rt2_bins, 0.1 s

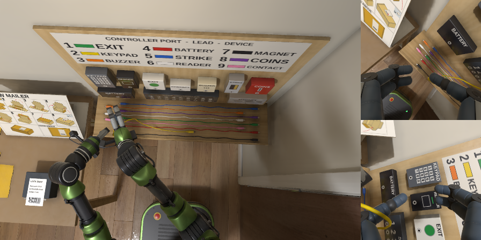R 626 240 327, 88 45 -14, 20 -9 98, 48, tips 0 -33 129, 12 32 131, -12 32 131. L 546 324 216, 50 8 -86, 60 -75 28, 30, tips 0 24 130, 12 -23 131, -12 -23 131. Base. Camera 394 -37 1268, 22 3 -98, 5 -100 -2

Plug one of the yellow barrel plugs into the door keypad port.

0 128 128 128 128 128 128 158 128 128 128 128 128 128 128 128 128 124 122 123 142 119 114 195 128 128 128 128 128 128 128 128 128 128 128 128
